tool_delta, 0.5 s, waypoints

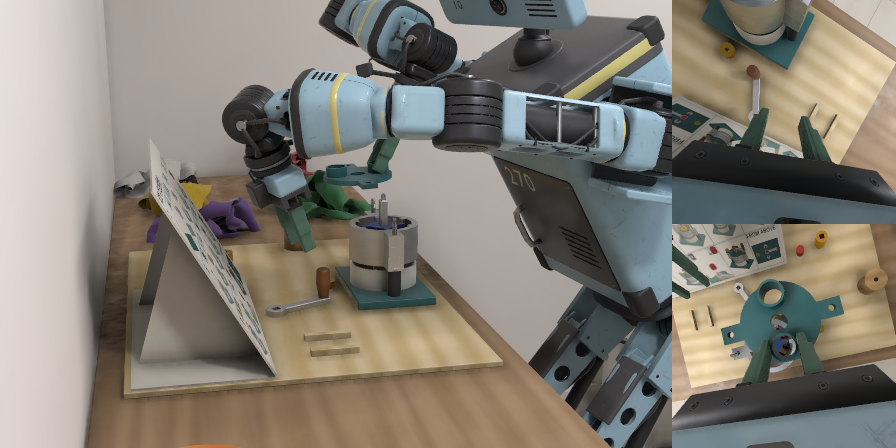R 68 313 1623, -41 91 -7, -16 0 99, 35. L -58 392 1427, 32 94 15, 44 -1 -90, 43. Base. Camera 536, 0 25 97, 100 1 0

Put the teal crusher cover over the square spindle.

R462461492500500500465 L500500500500500500500 B500500500
